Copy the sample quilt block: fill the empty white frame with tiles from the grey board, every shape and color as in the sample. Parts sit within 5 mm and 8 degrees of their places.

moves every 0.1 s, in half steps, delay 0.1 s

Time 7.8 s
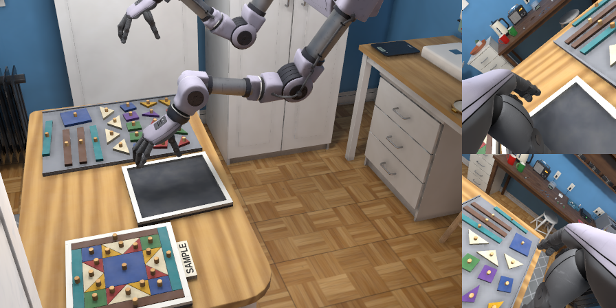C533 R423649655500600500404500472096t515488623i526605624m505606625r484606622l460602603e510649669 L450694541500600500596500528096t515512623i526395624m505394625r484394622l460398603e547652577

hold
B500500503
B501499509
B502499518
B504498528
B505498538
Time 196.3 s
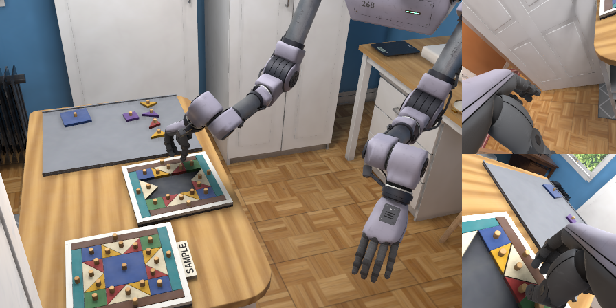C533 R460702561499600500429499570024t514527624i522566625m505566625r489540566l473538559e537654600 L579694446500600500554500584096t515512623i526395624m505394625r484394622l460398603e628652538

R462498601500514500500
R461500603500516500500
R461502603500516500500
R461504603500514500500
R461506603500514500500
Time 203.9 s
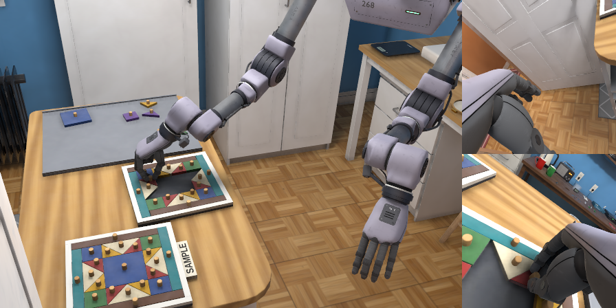C533 R443711540497600497402496482005t515536624i521558625m505555625r489540563l473538556e530651598 L579694446500600500554500584096t515512623i526395624m505394625r484394622l460398603e628652538

hold
Rt500502500i500499500
Rt501500500i500500501m500499500
R500500500500498500500t500499500i500501500m500501500
hold
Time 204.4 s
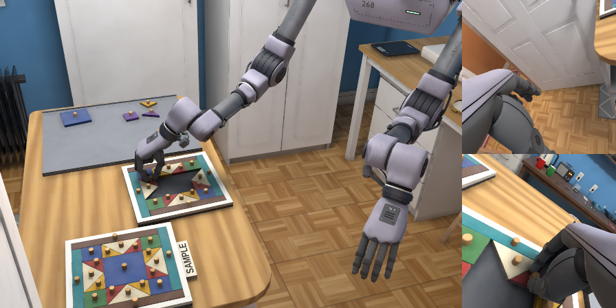C533 R443711540497600497402496482007t516535624i521558626m505555625r489540563l473538556e530651599 L579694446500600500554500584096t515512623i526395624m505394625r484394622l460398603e628652538

Rt500499500i500501499m500502500
Rt500499500i500502500m500502500
Rt500495500i500505500m500506500
R500498500t500494500i501506500m500509500r500500502l500499502
R500492500
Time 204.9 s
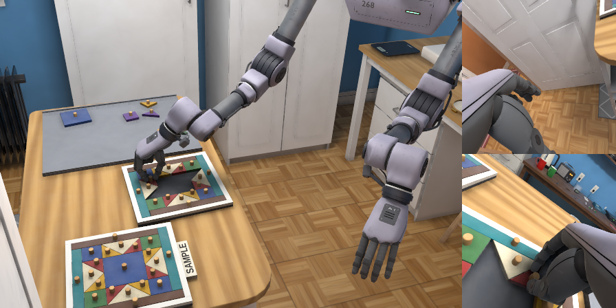C533 R443711540497600497402496481012t515533624i522561625m505558625r489540563l473538556e530651599 L579694446500600500554500584096t515512623i526395624m505394625r484394622l460398603e628652538

R500486500500502500500r500500503l500499502
R500476500i500501500
R499470503l500500501
R497476519500504500500
R495488537499510498500
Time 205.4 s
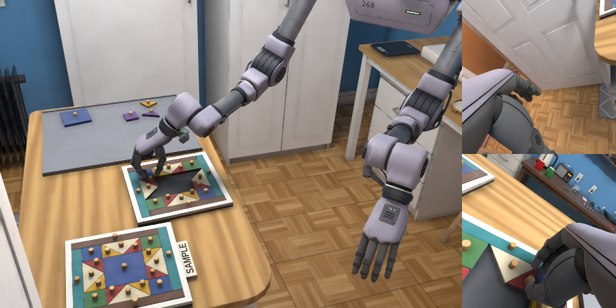C533 R443707540497600497402496482023t515528624i522566625m505565625r489540566l473537559e530651600 L579694446500600500554500584096t515512623i526395624m505394625r484394622l460398603e628652538

R490494561499516498500
R488494580499522498500
R485492599500526500500
R485492608501528497500
R484492610501528497500
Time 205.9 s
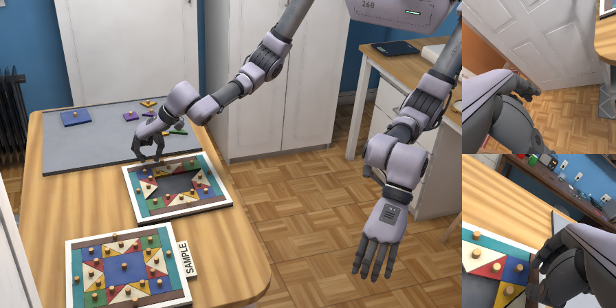C533 R440704560497600497400497500023t515528624i522566625m505565625r489540566l473537559e527652617 L579694446500600500554500584096t515512623i526395624m505394625r484394622l460398603e628652538

R484492610501530497500
R485496608502530499500
R483496609502530499500
R483498613501530497500
R484498610499528498500
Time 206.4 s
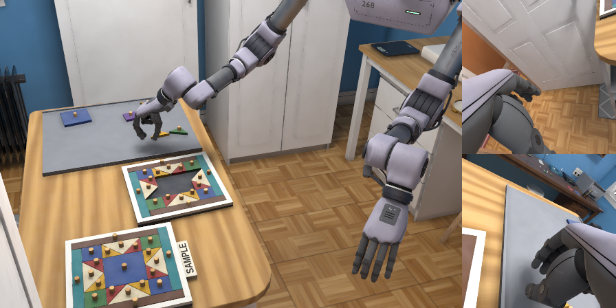C533 R435702588498600498404498526023t515528624i522566625m505565625r489540566l473537559e522646638 L579694446500600500554500584096t515512623i526395624m505394625r484394622l460398603e628652538

R484500610501528497500
R485502608502528499500
R483502609502530499500
R484504610502530499500
R484506615501530497500
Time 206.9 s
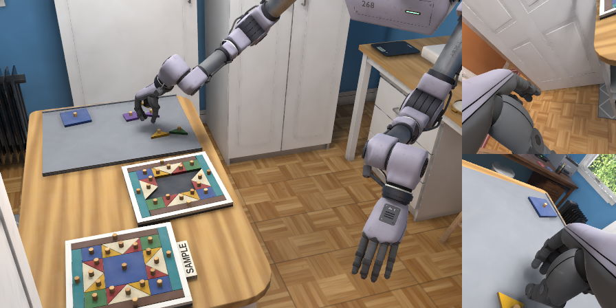C533 R431703616499600499414499550023t515528624i522566625m505565625r489540566l473537559e517635655 L579694446500600500554500584096t515512623i526395624m505394625r484394622l460398603e628652538

R486508610501528497500
R484508610502530499500
R484508610502530499500
R486508605500528500500
R488508591500524500500
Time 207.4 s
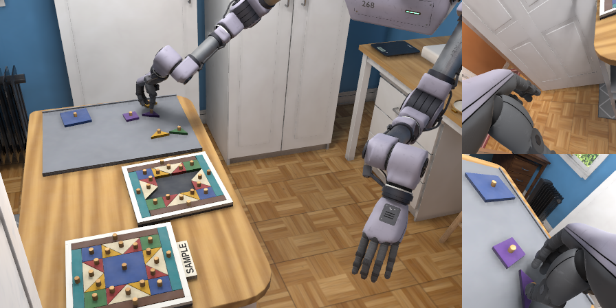C533 R427705642500600500428500569023t515528624i522566625m505565625r489540566l473537559e514627662 L579694446500600500554500584096t515512623i526395624m505394625r484394622l460398603e628652538

R491508568502518499500
R494506549502514499500
R495502528
hold
R500500500
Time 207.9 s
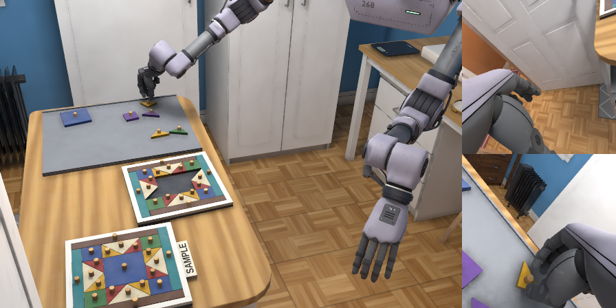C533 R424706659500600500439500579023t515528624i522566625m505565625r489540566l473537559e512624663 L579694446500600500554500584096t515512623i526395624m505394625r484394622l460398603e628652538

hold
hold
hold
R499514498t500504500i500497500m500497500
R499526498t500505500i500495500m500495500
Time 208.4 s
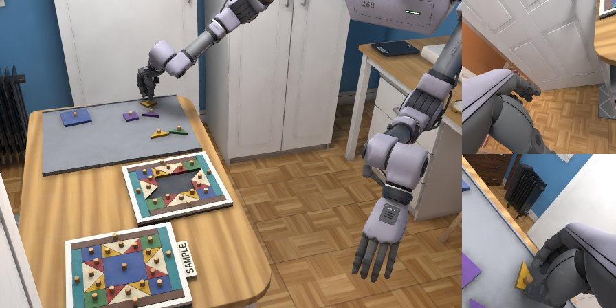C533 R424707659500600500439500579021t515529624i522565625m505565625r489540566l473537559e512625662 L579694446500600500554500584096t515512623i526395624m505394625r484394622l460398603e628652538

R502528499t500505500
R500518500t500504500i500495500m500495500
R498508501t499504500i500495500m500495500
Rt499504500i500495500m500495500
Rt500505500i499495500m500495500
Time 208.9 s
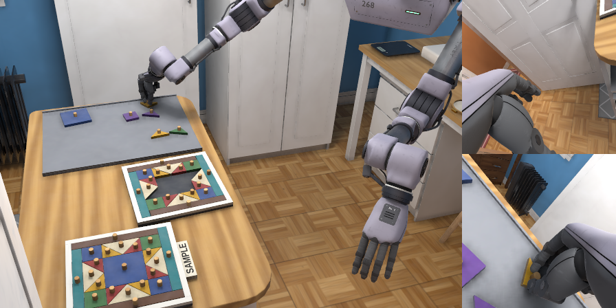C533 R424711658500600500439500579007t515535625i521558626m505557625r489540566l473537559e513629658 L579694446500600500554500584096t515512623i526395624m505394625r484394622l460398603e628652538

Rt500501500i500499500m500499500
Rt501504498i500498499m500499499r500500499l500500499
Rr500500497l500500498
hold
Rr500500497l500501498
hold
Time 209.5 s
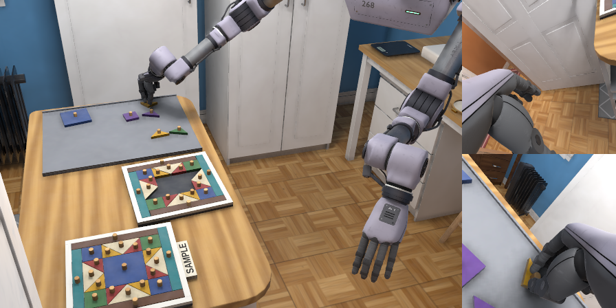C533 R424711659500600500439500579006t515536624i521557626m505556625r489540563l473537557e513629658 L579694446500600500554500584096t515512623i526395624m505394625r484394622l460398603e628652538

hold
R500490500
R500476500
R499458503
R499448498
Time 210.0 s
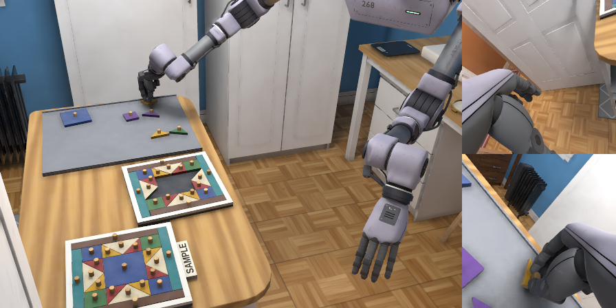C533 R424707659500600500439500579006t515536624i521557626m505556625r489540562l473538556e512625662 L579694446500600500554500584096t515512623i526395624m505394625r484394622l460398603e628652538

R503460481500496500500
R509484461500490500500
R515498436499486498500
R516498418499482498500
R515494401500478500500
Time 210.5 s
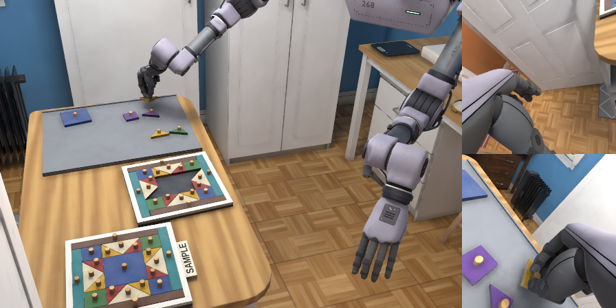C533 R427701647500600500432500573006t515536624i521557626m505556625r489540562l473538556e512622665 L579694446500600500554500584096t515512623i526395624m505394625r484394622l460398603e628652538

R519496391500474500500
R522496383500472500500
R521498385500474500500
R520498388498474501500
R521498387498474501500
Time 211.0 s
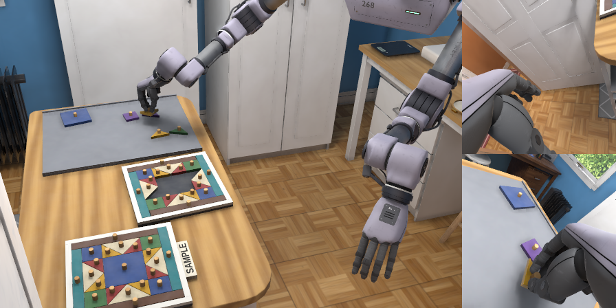C533 R432700618500600500417500556006t515536624i521557626m505556625r489540562l473538556e517635655 L579694446500600500554500584096t515512623i526395624m505394625r484394622l460398603e628652538

R521498387500474500500t499503499l500500499
R521500385500474500500
R520500384498472501500
R521502385498472501500
R521502387500474500500
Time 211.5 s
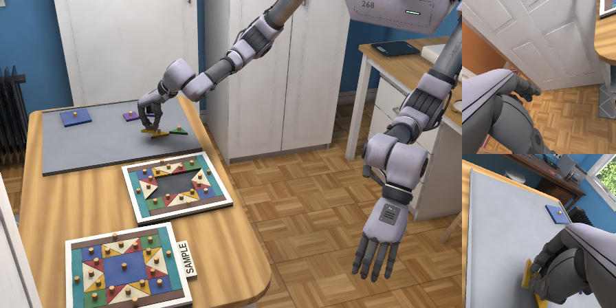C533 R438700589499600500406499534006t514536624i521557626m505556625r489540562l473538555e523647636 L579694446500600500554500584096t515512623i526395624m505394625r484394622l460398603e628652538

R521502385500474500500
R521504385500474500500
R520504388498474501500t501503500
R522506385498474501500
R521506387498474501500
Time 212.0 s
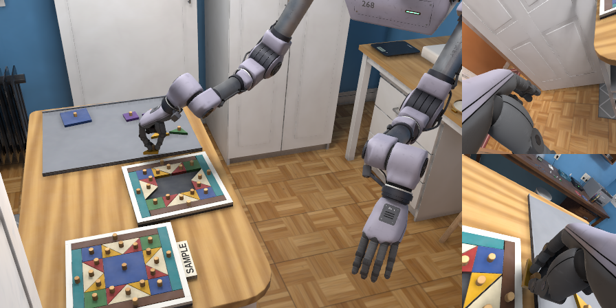C533 R443701560499600500401499512006t514536624i521557626m505556625r489540562l473538555e529653613 L579694446500600500554500584096t515512623i526395624m505394625r484394622l460398603e628652538

R521506385500474500500
R521506385500474500500
R519506397498476501500
R517506407498478501500
R514504428498482501500
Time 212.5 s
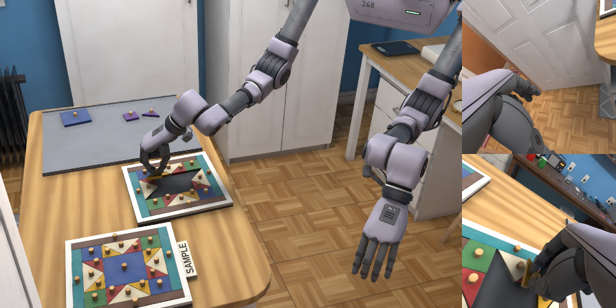C533 R449703532500600499401500490006t514536625i521557626m505556625r489540562l473538555e533650592 L579694446500600500554500584096t515512623i526395624m505394625r484394622l460398603e628652538

R509506448500488500500
R506520473500494500500
R502530490
R500524500
hold
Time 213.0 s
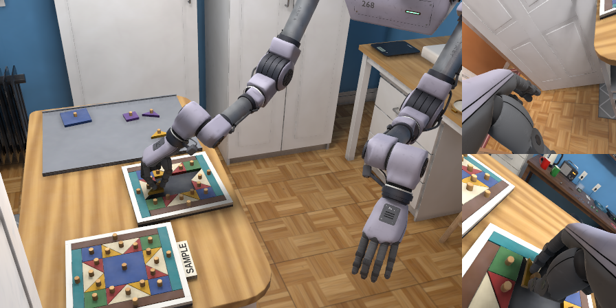C533 R450707525500600500401500484006t514536625i521557626m505556625r489540562l473538555e533648585 L579694446500600500554500584096t515512623i526395624m505394625r484394622l460398603e628652538

hold
hold
R502502499499502503500
R502504499500504504500
R502510499
R500512500
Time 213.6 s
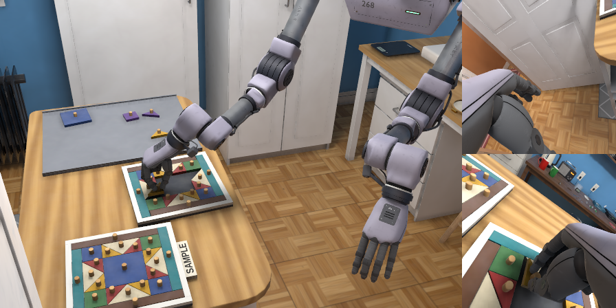C533 R450708525498600499401498486006t514536625i521557626m505556625r489540562l473538555e534648585 L579694446500600500554500584096t515512623i526395624m505394625r484394622l460398603e628652538

R500514500
R500512500
R496508495
R491504491
R491502489
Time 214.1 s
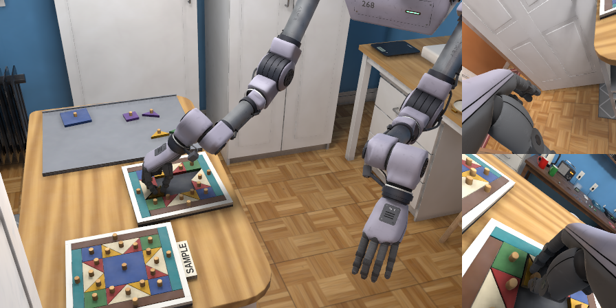C533 R450711525498600499401497486006t514536625i521557626m505556625r489540562l473538555e533647584 L579694446500600500554500584096t515512623i526395624m505394625r484394622l460398603e628652538

R491500491
R496502495
hold
R500502500
hold
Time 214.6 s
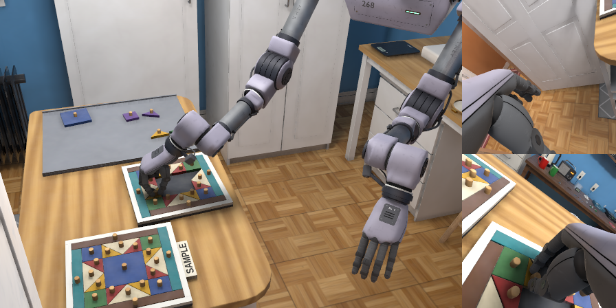C533 R449711523498600499401498486006t514536625i521557625m505556625r489540562l473538555e532645582 L579694446500600500554500584096t515512623i526395624m505394625r484394622l460398603e628652538

hold
hold
Rt501502500i500499500
R500500500500498500500t500499500i500499500m500499500
Ri500501500m500501500
hold
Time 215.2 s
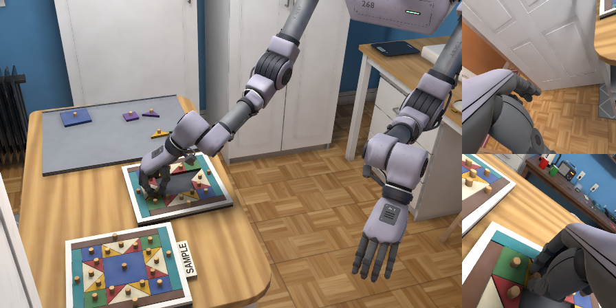C533 R449711523498600499401497485007t515535625i521557626m505556625r489540562l473538555e532645582 L579694446500600500554500584096t515512623i526395624m505394625r484394622l460398603e628652538

Rt500499500i500502500m500502500
Ri500502500m500502500
R500498500t500495500i501505500m500505500
R500496500t500493500i501507500m500508500r500500502l500500502
R500492500t500495500r500500503l500499503
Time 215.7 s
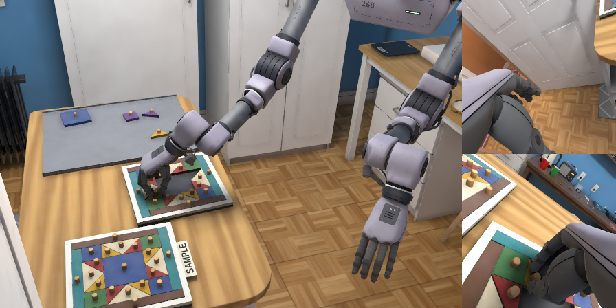C533 R449711523497600499401497485018t514530625i522563626m505562625r489540562l473538556e532646582 L579694446500600500554500584096t515512623i526395624m505394625r484394622l460398603e628652538

R500486500502502499500r500500503l500499503
R500476500r500500502
R500468500l500500501
R499478518r500500501l500500501
R498488538
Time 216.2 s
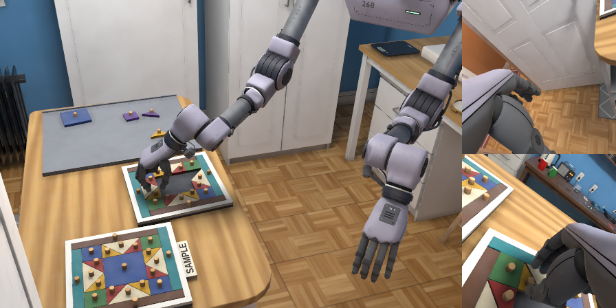C533 R449706523498600500401498486023t514528625i522566626m505566625r489540565l473537559e532646583 L579694446500600500554500584096t515512623i526395624m505394625r484394622l460398603e628652538

R495494562
R492490580
R491490596499500498500
R491490607
R490492610
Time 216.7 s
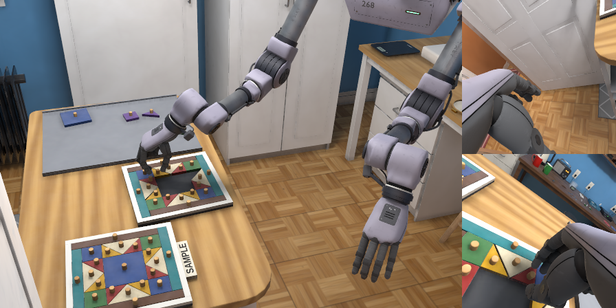C533 R447703545498600499401498486023t514527625i522566626m505566625r489540566l473537559e532653605 L579694446500600500554500584096t515512623i526395624m505394625r484394622l460398603e628652538

R491494612
R490498610
R490500610501502497500
R490504610
R490506610
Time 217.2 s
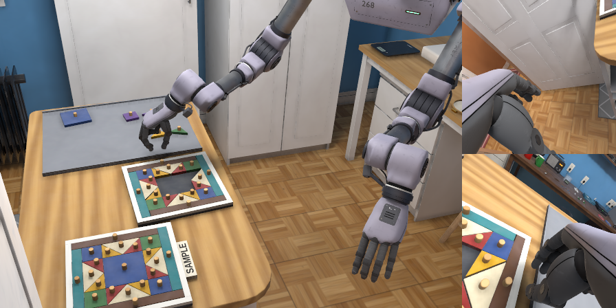C533 R444703573499600500401499487023t514527625i522566626m505566625r489540566l473537559e528650635 L579694446500600500554500584096t515512623i526395624m505394625r484394622l460398603e628652538

R490510610
R490510610
R492512600
R493512591
R494510573
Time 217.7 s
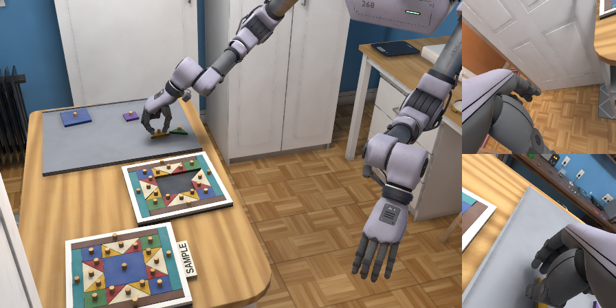C533 R442705600499600500401499487023t514527625i522566626m505566625r489540566l473537559e523637660 L579694446500600500554500584096t515512623i526395624m505394625r484394622l460398603e628652538

R495506553
R498504529
hold
hold
hold
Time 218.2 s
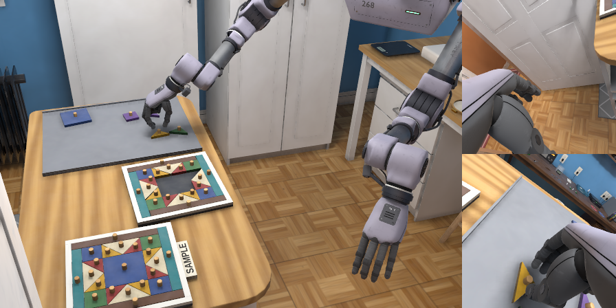C533 R441706607499600500401499487023t514527625i522566626m505566625r489540566l473537559e521631665 L579694446500600500554500584096t515512623i526395624m505394625r484394622l460398603e628652538

R499514498501500497500t501504500i500497500m500498500
R501528497t501507500i499494500m500495500
R501528497i499494500m500495500
R503518501t500506500i499494500m500495500
R499508503t500506500i499494500m500495500
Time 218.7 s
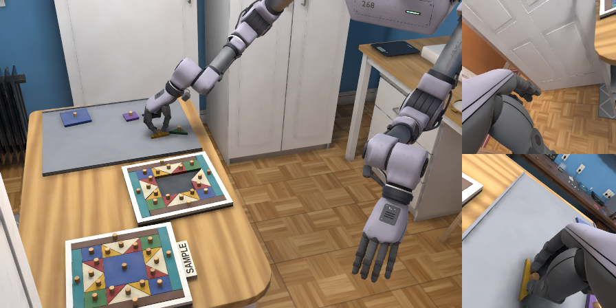C533 R441711607501600500401501487010t515535625i521559626m505561625r489540566l473537559e523636662 L579694446500600500554500584096t515512623i526395624m505394625r484394622l460398603e628652538

Rt500506500i499493500m500495500
Rt500503499i499493499m500494499
Rt500506498i500497499m500498499r500500499l500500499
Rr500500498l500500498
Ri500499499r500500497
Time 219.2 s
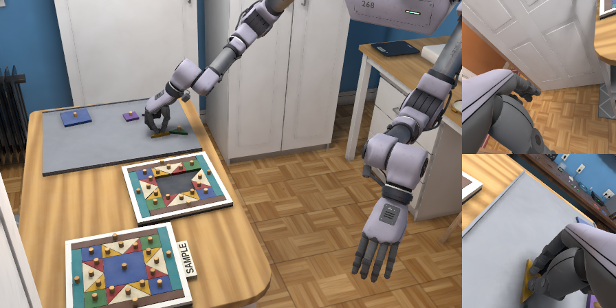C533 R441711607501600500401501487005t515537625i521555626m505558626r489540565l473537558e524636662 L579694446500600500554500584096t515512623i526395624m505394625r484394622l460398603e628652538

Rm500499499r500500497l500501498
hold
hold
R500498500
R500490500
R500476500
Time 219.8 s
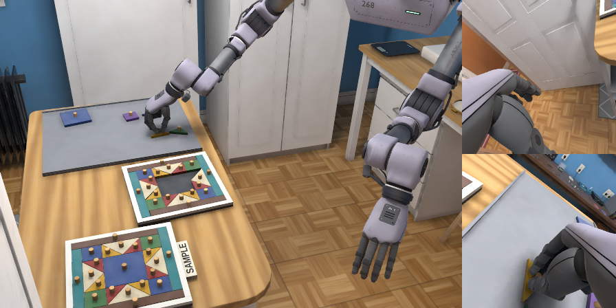C533 R441711607501600500401501487005t515537625i521555626m505558625r489540562l473538557e524636662 L579694446500600500554500584096t515512623i526395624m505394625r484394622l460398603e628652538

R500458500
R500448496
R507462481500494500500
R517482464500488500500
R531494442499480498500
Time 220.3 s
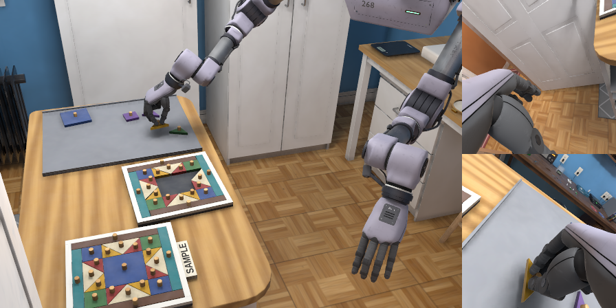C533 R442702605500600500401500484005t515537625i521555626m505559625r489540562l473538557e520629666 L578694446500600500554500584096t515512623i526395624m505394625r484394622l460398603e628652538

R538492424500472500500
R547492409498466501500t502505499r500501499l500500499
R552494397498464501500
R553498395497464499500
R554500392497462499500
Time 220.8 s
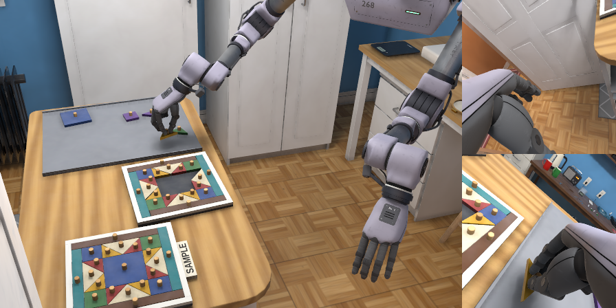C533 R453700583500600500409500459004t516538625i521555626m505559625r488541561l473538556e527642656 L579694446500600500554500584096t515512623i526395624m505394625r484394622l460398603e628652538

R552504397500462500500
R553508395500462500500
R549510403498466501500
R543510415498470501500
R536510433500474500500t499504498m500497499
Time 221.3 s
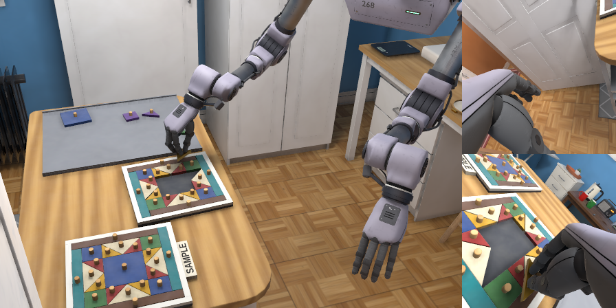C533 R467702557500600499427499432004t516538625i521556626m505559625r488541561l473538556e538654635 L579694446500600500554500584096t515512623i526395624m505394625r484394622l460398603e628652538

R524510452500482500500
R512520477500490500500
R505530491
R500524500
R500510500
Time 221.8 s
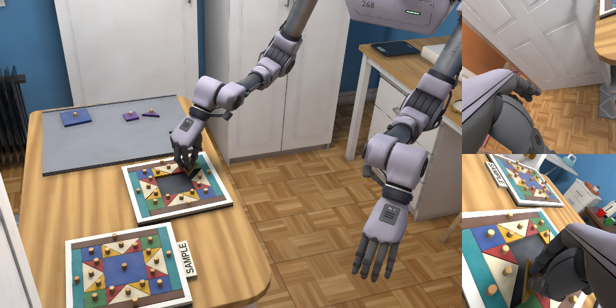C533 R471707549500600499435499424004t515537624i521555626m505558625r488541561l473538556e541657628 L579694446500600500554500584096t515512623i526395624m505394625r484394622l460398603e628652538

hold
hold
R504500500501506502500
R507502501503512503500
R508508499503510503500
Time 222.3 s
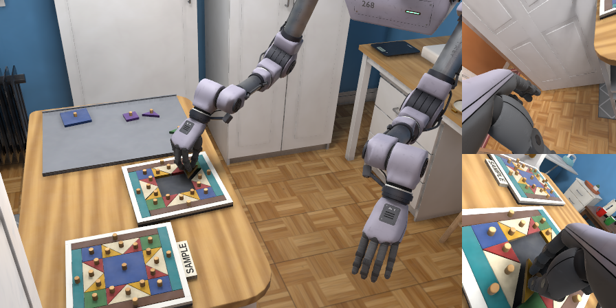C533 R471707549499600499433499426004t515537624i521555626m505558625r488541561l473538556e543657628 L579694446500600500554500584096t515512623i526395624m505394625r484394622l460398603e628652538

R504512498
R500512500
R501512502
R504510505
R507504510
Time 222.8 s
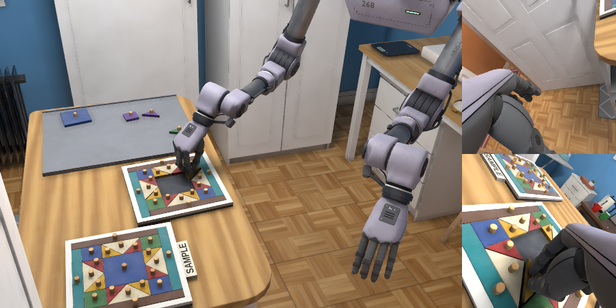C533 R472710549498600501430499428004t515537624i521555626m505558625r488541561l473538556e545658627 L579694446500600500554500584096t515512623i526395624m505394625r484394622l460398603e628652538

R507502510
R506502508
hold
R502502504
hold
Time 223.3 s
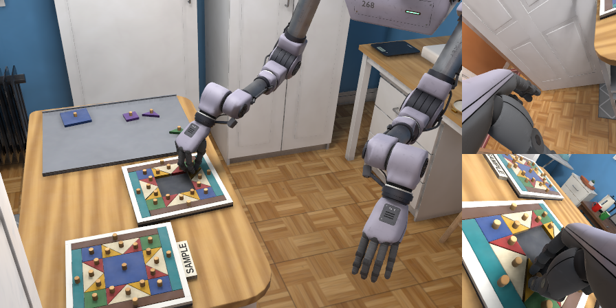C533 R474711551498600501431499428004t515538624i521555626m505559626r488541561l473538556e545658628 L579694446500600500554500584096t515512623i526395624m505394625r484394622l460398603e628652538

hold
Rt500502499i500499499m500499499
R501502502502498499500t500499500i500499500m500499500
Ri500501500m500501500
R501502502t500499500
Rt500499500i500501500m500501500
Rt500498500i500501500m500501500
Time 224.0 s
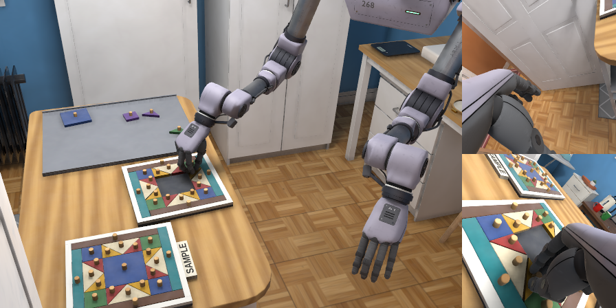C533 R474711551498600501431500427008t515537624i521558626m505561626r488541561l473538556e545658628 L579694446500600500554500584096t515512623i526395624m505394625r484394622l460398603e628652538

Rt500495500i500505499m500504499
R500498500t500491500i501511499m500508499r500499502l500500502
R500490500t500493500m500506499r500499504l500499503
R500484500500502500500i500504500m500502500
R500476500i500499500m500498500l500500502
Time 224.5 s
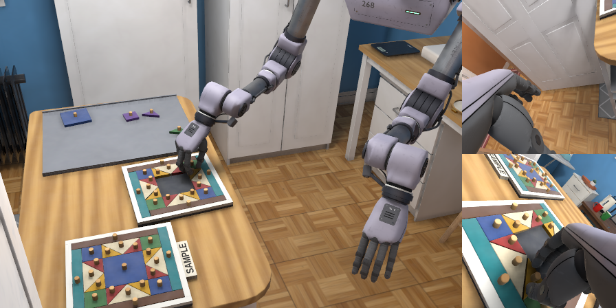C533 R474709551498600501431500428025t515528624i522568625m505568625r489540565l473538558e545658629 L579694446500600500554500584096t515512623i526395624m505394625r484394622l460398603e628652538

R500470500r500500501l500500501
R499464498497500499500r500500501
R498466501497500497500
R498478501
R500492500
